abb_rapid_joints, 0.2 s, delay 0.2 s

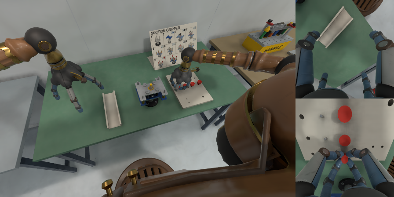R joints 75 83 -109 112 76 -75 -92, 568 -442 46, 0 0 -100, -66 75 0, 18, tips 0 -18 176, 19 1 176, 0 19 176, -18 -1 176. L joints 48 89 -87 118 -90 93 -113, 593 167 245, 0 0 -100, -100 6 0, 195, tips 0 110 179, 110 0 179, 0 -110 179, -109 0 179. Torso joints 357. Camera 103 -27 769, 52 -20 -83, -35 -94 0
T_ROB_R: MoveAbsJ [75.5,83.1,-109.0,111.6,75.8,-74.9,-92.4], vmax, fine, tool0;
T_ROB_R: g_MoveTo 17.5;
T_ROB_R: Set_thumb [0.0,-18.3,175.7];
T_ROB_R: Set_index [19.0,0.7,176.0];
T_ROB_R: Set_middle [-0.2,18.8,176.1];
T_ROB_R: Set_ring [-18.5,-1.2,175.8];
T_ROB_L: MoveAbsJ [47.6,89.2,-87.4,118.3,-89.7,92.6,-112.6], vmax, fine, tool0;
T_ROB_L: g_MoveTo 195.4;
T_ROB_L: Set_thumb [0.0,109.8,178.5];
T_ROB_L: Set_index [110.0,-0.1,178.8];
T_ROB_L: Set_middle [0.0,-110.2,178.6];
T_ROB_L: Set_ring [-109.4,-0.1,179.4];
Set_torso [356.5];

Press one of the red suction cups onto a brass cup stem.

T_ROB_R: MoveAbsJ [75.8,83.7,-108.1,112.4,76.6,-75.5,-92.2], vmax, fine, tool0;
T_ROB_R: g_MoveTo 3.5;
T_ROB_R: Set_thumb [0.0,1.7,162.7];
T_ROB_R: Set_index [-12.8,0.1,153.7];
T_ROB_R: Set_middle [-0.2,-11.8,154.7];
T_ROB_R: Set_ring [11.3,-0.1,155.0];
T_ROB_L: Set_thumb [0.0,109.1,178.7];
T_ROB_L: Set_index [109.0,-0.3,178.7];
T_ROB_L: Set_middle [0.0,-109.6,178.7];
T_ROB_L: Set_ring [-109.2,-0.3,179.5];
